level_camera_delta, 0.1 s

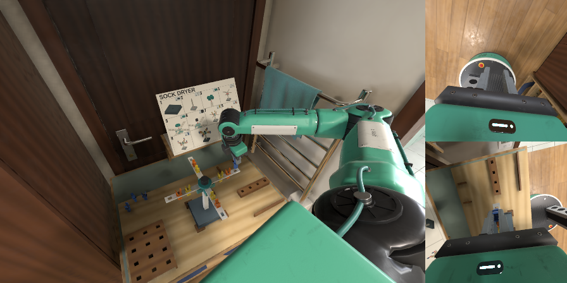R 99 560 518, 20 97 11, 45 1 -89, 11. L -291 953 -367, 0 100 0, -63 0 77, 30. Base. Head -38 42. Camera 1658, 0 66 75, 100 0 0

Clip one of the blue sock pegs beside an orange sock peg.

R500503500500500500496 L500500500 B500500500 E500500
